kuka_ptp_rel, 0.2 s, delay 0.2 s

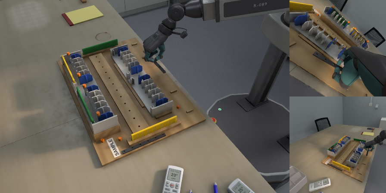R joints 33 77 27 26 -49 -45, 575 -252 60, -1 0 -100, 100 0 -1, 0, tips 18 37 104, 20 57 104, 7 32 73, -8 29 66, -17 30 58. Torso joints 621. Base. Camera 1009 524 774, -31 -62 -73, -89 46 -1

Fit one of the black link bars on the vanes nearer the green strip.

PTP_REL {A1 0.34, A2 1.14, A3 37.0, A4 -0.20, A5 -1.01, A6 1.71}
